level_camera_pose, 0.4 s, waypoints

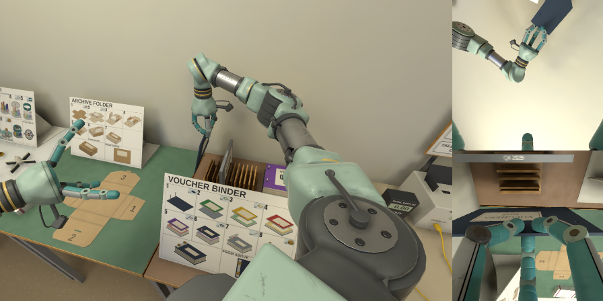R -75 451 635, 0 100 0, -68 0 -74, 7, tips 0 -14 147, 13 7 147, -6 4 142. L -301 353 354, 71 18 69, -46 85 25, 142, tips 0 108 127, 96 -55 128, -94 -54 130. Base. Head -49 40. Camera 725, 0 65 76, 100 0 0
R481613409500600500432500426007t500500500i500500500m500500500 L425588338571518569454585525142t500500500i500500500m500500500 B500500500 E500500

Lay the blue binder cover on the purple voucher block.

R481602408500600499433499426000t500506497i490504497m513491490 Lt500501499i500501500m499499499
